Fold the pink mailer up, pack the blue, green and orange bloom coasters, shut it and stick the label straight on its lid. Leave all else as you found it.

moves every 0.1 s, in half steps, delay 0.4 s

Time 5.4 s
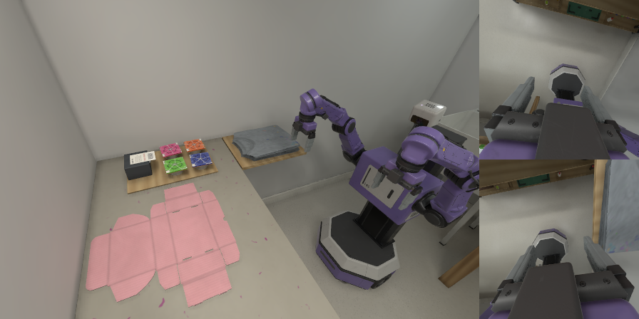C537 R571642463500600500459500591094e633632498 L627636378500600500459500591094e699622394

hold
R500498500 L500498500
R500490500e500492500 L500490500e500492500
R500482500e500480500 L500482500e500482500
R500470500e501468502 L500470500e502468499
R500460500e500458500 L500460500e502458499
R500448500e499452498 L500450500e500450500
R500440500e496450495 L500442500e496448500
R500432500e497448495 L500432500e491448500
R500434500e500446496 L500434500e493448499
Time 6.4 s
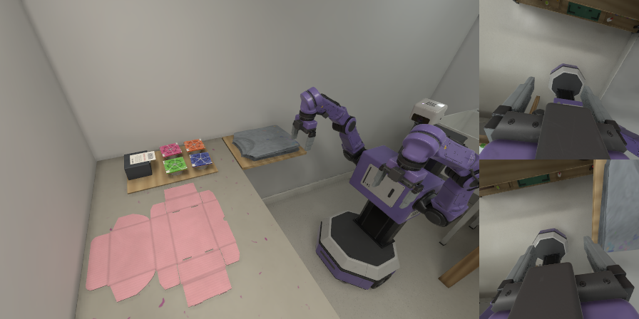C537 R571640463500600500459500591094e633630498 L627634378500600500459500591094e699619394

R500436500e502444499 L500436500e496446500
R500438500e500442500 L501440502e498444501
R500440500e500444500 L500442500e500444500
R500442500e500444500 L500442500e500444500
R499442498e498444501 L500444500e500444500
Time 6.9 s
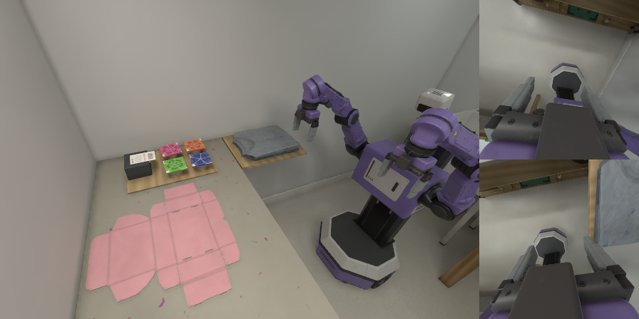C537 R571627463499600500459500591094e633619497 L627621378500600500459500591094e698609394

R499442498e498444501 L500442500e500444500
R497440499e498444501 L500442500e500444500
R498440501e500444500 L501442502e500444500
R500440500e500444500 L501442502e500444500
R500440500e501442502 L500442500e501442502
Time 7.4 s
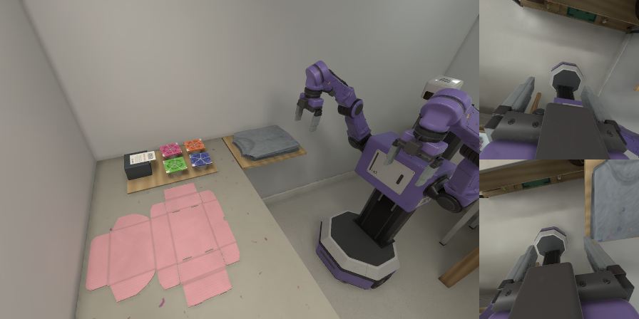C537 R572615463499600500459500591094e633606497 L627609378500600500459500591094e697596394

R500438500e500442500 L502438499e498444501
R500438500e500444500 L502440499e498444501
R500440500e500444500 L500442500e500444500
R499440498e498444501 L500442500e500444500
R499442498e498444501 L500442500e500444500
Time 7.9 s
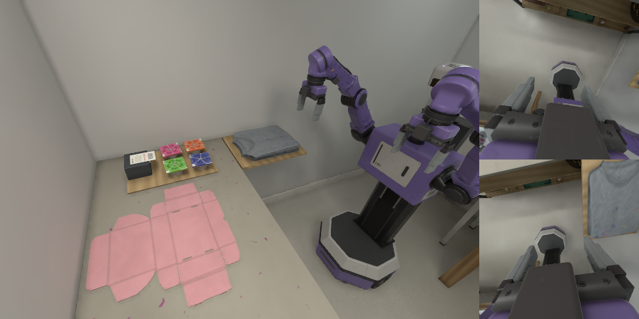C537 R571602463499600500459500591094e633594497 L627596378500600500459500591094e698584394

R497442499e498444501 L500442500e500444500
R498442501e500444500 L500442500e500444500
R500440500e500444500 L500442500e500444500
R500438500e501442502 L500440500e500444500
R500442500e499444503 L500444500e503442501
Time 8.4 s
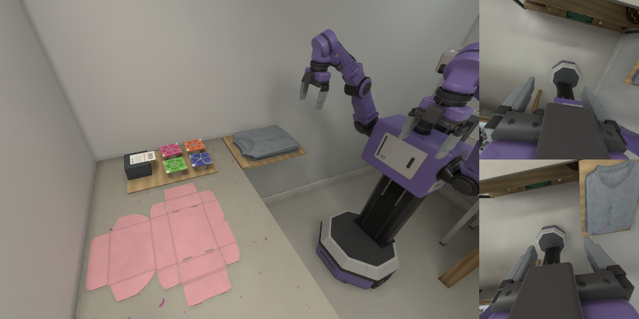C537 R571590463499600500459500591094e633581497 L627584378500600500459500591094e697571394

R500450500e497444504 L500450500e507440501
R500460500e501448506 L500462500e510446502
R500472500e503460505 L500472500e507462501
R500482500e504476503 L500484500e504478500
hold
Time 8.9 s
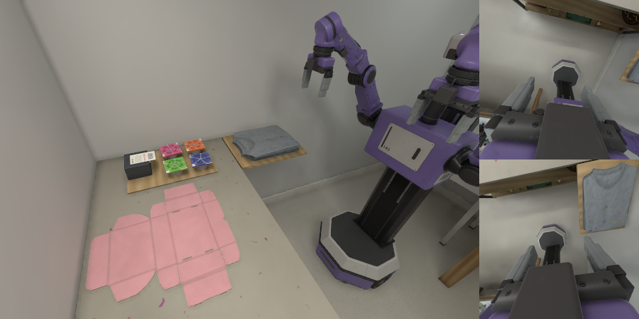C537 R571577463499600500459500591094e633569497 L627571378500600500459500591094e697559394

hold
hold
hold
B505500500
B514500500
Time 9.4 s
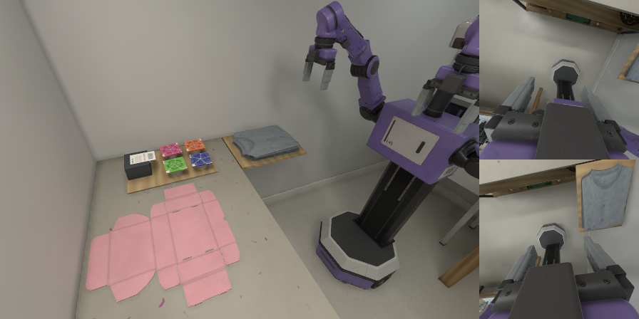C537 R571571463500600500459500591094e633561498 L627566378500600500459500591094e699551394

B525500499
B534500499
L491504495 B543500499
B552500499
B560500499
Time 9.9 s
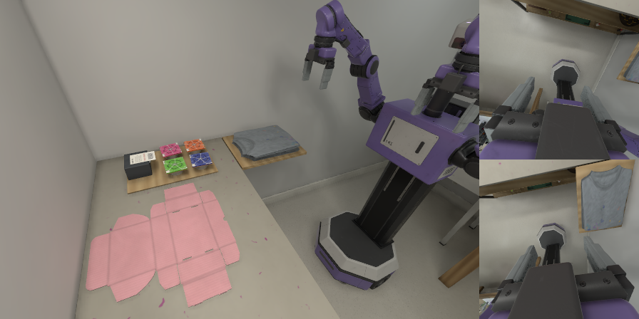C537 R569570462499600500459500591094e631561497 L625565377499600500459500591094e697551393

B565500499
B570500499
B573500498
B575500498
B574500498
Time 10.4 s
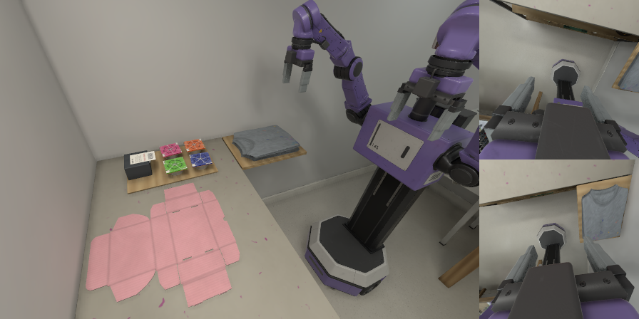C537 R546571452500600500459500591094e610561488 L601565367500600500459500591094e676551384

B572500498
B569500498
B565500498
B559500499
B551500499
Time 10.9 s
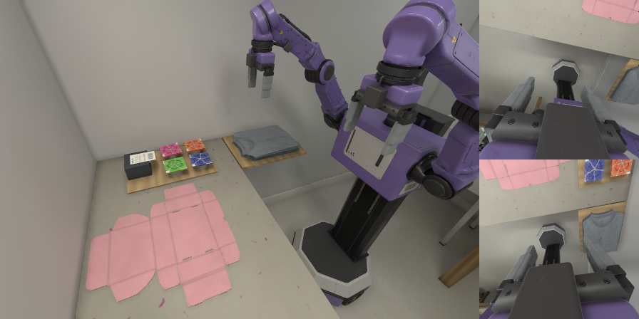C537 R512571437500600500460500591094e577561473 L567566352500600500460500592094e642551369

B542500499
B533500499
B524500500
B513500500
hold
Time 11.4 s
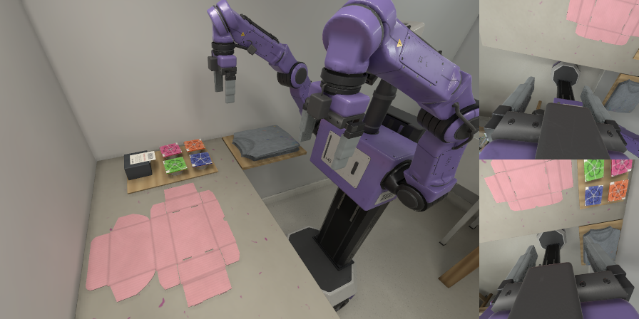C537 R484572426500600500460500592094e549561461 L538566340500600500460500592094e613551357

hold
hold
hold
hold
hold
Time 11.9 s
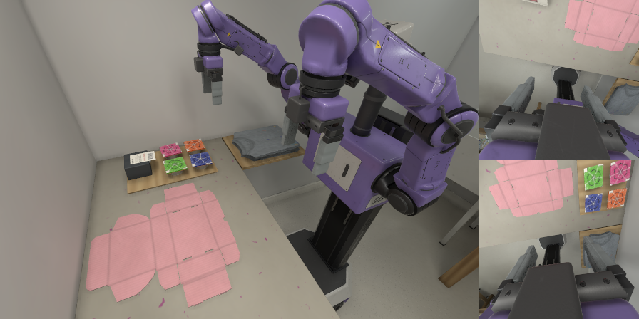C537 R476571423500600500460500592094e539561457 L530566337500600500460500592094e603551353

hold
hold
hold
R499504498
R494514496501500497500
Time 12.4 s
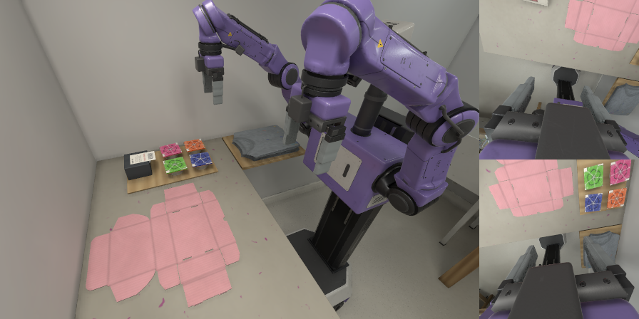C537 R476571423500600500460500592094e539561457 L531566337500600500460500592094e603551353

R488530493500500496500
R481546489500500491500e476518500
R475564485501498488500e469524504
R468582480500498487500e460534504
R464598475500496487500e457538503
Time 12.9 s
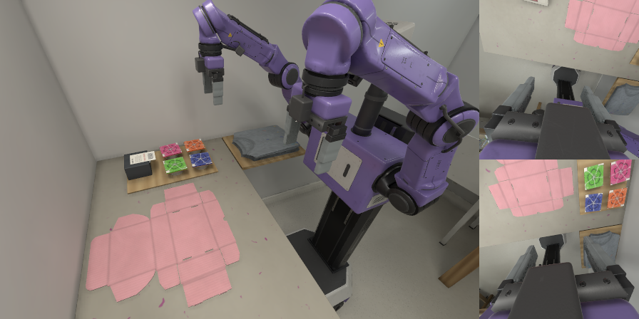C537 R476572423500600500460500592094e539561457 L531566337500600500460500592094e603551353

R462612471500496487500e453544504
R461624470498494487500e450550506
R460634466498494490500e447558510
R457640465495492494500e446564512
R454644464493490499500e446568517
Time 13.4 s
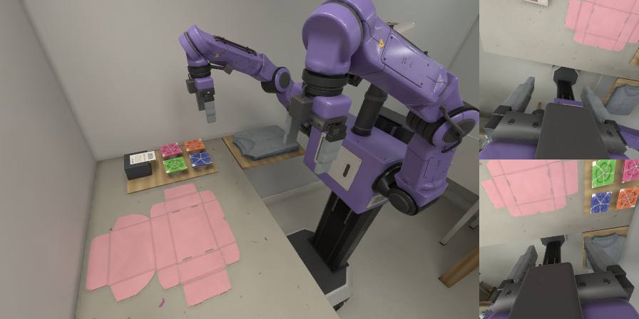C537 R470588419509600501459503591094e532566458 L531566337500600500460500592094e603551353

R452646463490490502500e449574519
R451644461486490509500e451576523
R447636463483490515500e454578529
R442626466481488520500e460582532
R434614469477490526500e462584536
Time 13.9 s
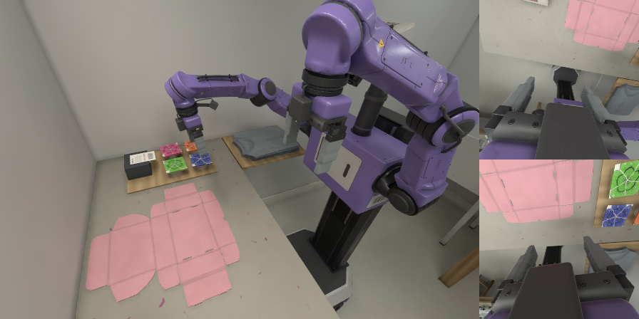C537 R462617412516599499454508589094e521579459 L531566337500600500460500592094e603551353

R428602474476490529500e471584538
R423586481476492533500e478580542
R419570492476494538500e478574542
R416556500477496540500e486570546
R416542509479500541500e490564545
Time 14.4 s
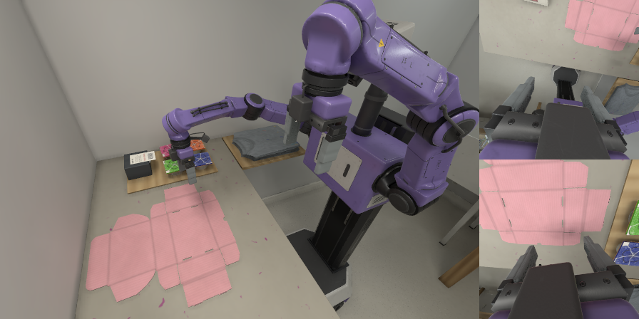C537 R450645404505599488446513583094e512596464 L531566337500600500460500592094e603551353

R417530517482500542500e495560545
R423518523486502540500e496554539 Le500500500
R429510527488502536500e498548534
R439504529490502531500e502538532
R449502528493502528500e502534528
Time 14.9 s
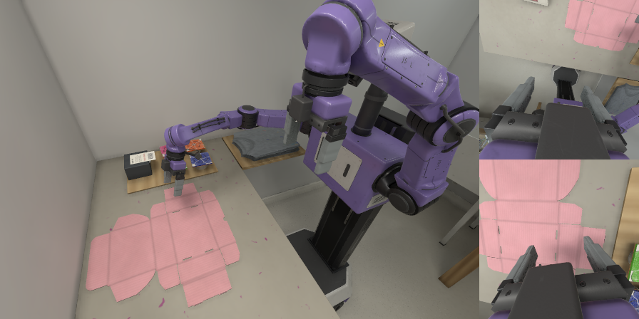C537 R432659404480594472440511579094e508612472 L531566337500600500460500592094e603551353

R461500525497502521500e500522520
R475498516498502514500e502518513
R486498509e501506506
hold
hold
